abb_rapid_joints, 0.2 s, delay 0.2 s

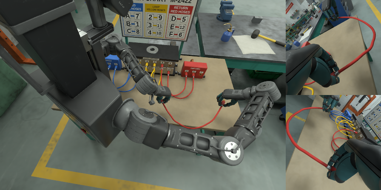R joints 51 67 -37 69 110 -101 -95, 499 -499 961, 6 3 -100, -7 100 2, 11, tips 16 31 124, 24 56 126, 6 58 125, -10 43 56. L joints 88 -6 -92 112 49 -88 83, 309 -206 964, 6 4 -100, -82 58 -2, 11, tips 14 -31 125, 24 -56 125, 6 -58 126, -10 -43 56. Torso joints 307. Base. Camera -117 -374 1652, 47 34 -82, 59 -81 0
T_ROB_R: MoveAbsJ [50.8,66.8,-36.9,68.7,109.6,-101.3,-94.7], vmax, fine, tool0;
T_ROB_R: g_MoveTo 11.3;
T_ROB_R: Set_thumb [15.6,30.9,124.2];
T_ROB_R: Set_index [24.3,55.9,125.6];
T_ROB_R: Set_middle [6.4,58.4,125.2];
T_ROB_R: Set_ring [-10.2,42.9,56.3];
T_ROB_L: MoveAbsJ [87.7,-6.3,-92.5,111.7,48.5,-87.7,82.9], vmax, fine, tool0;
T_ROB_L: g_MoveTo 11.0;
T_ROB_L: Set_thumb [14.3,-30.8,124.8];
T_ROB_L: Set_index [23.9,-55.5,125.4];
T_ROB_L: Set_middle [6.4,-58.1,125.9];
T_ROB_L: Set_ring [-9.9,-42.5,55.6];
Set_torso [306.8];
Set_base [0.0,0.0,0.0];

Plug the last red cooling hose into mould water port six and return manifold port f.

T_ROB_R: MoveAbsJ [51.0,66.8,-37.0,68.5,109.5,-101.5,-94.8], vmax, fine, tool0;
T_ROB_R: g_MoveTo 0.0;
T_ROB_R: Set_thumb [16.6,45.3,119.9];
T_ROB_R: Set_index [22.5,50.1,123.2];
T_ROB_R: Set_middle [6.3,51.6,122.4];
T_ROB_R: Set_ring [-10.1,42.1,56.8];
T_ROB_L: MoveAbsJ [87.7,-6.5,-92.4,111.5,48.5,-87.7,82.9], vmax, fine, tool0;
T_ROB_L: g_MoveTo 0.3;
T_ROB_L: Set_thumb [16.8,-47.4,120.0];
T_ROB_L: Set_index [21.9,-48.3,123.3];
T_ROB_L: Set_middle [5.7,-49.6,121.9];
T_ROB_L: Set_ring [-9.9,-42.6,55.6];
Set_base [101.2,53.4,-0.1];
